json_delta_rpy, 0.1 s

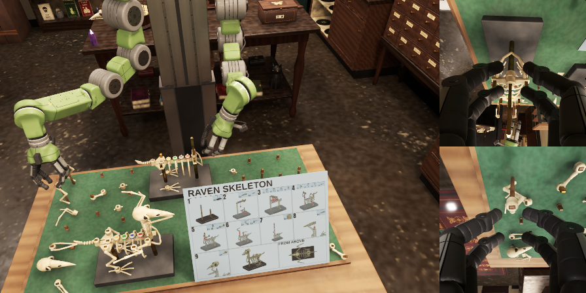R 514 -493 152, 26 -2 -97, 2 100 -1, 24, tips 18 -20 146, 18 20 147, -18 20 146, -18 -20 146. L 477 51 192, 0 -46 -89, 100 1 -1, 24, tips 18 20 147, 18 -20 146, -18 -19 146, -18 19 146. Base. Camera 1310 14 979, -73 7 -69, 13 99 -4

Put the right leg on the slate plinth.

{}
